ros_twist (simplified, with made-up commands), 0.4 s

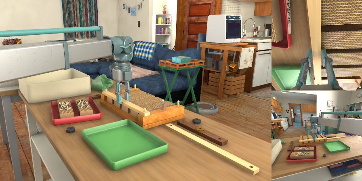R 821 330 870, 0 0 -100, 100 0 0, 25. Camera 332 -503 1179, 53 80 -27, 83 -55 0

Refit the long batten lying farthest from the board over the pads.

twist: {linear: {x: 0.000, y: 0.000, z: 0.001}, angular: {x: 0.00, y: 0.00, z: 0.00}}
gripper: {position: 0.038}
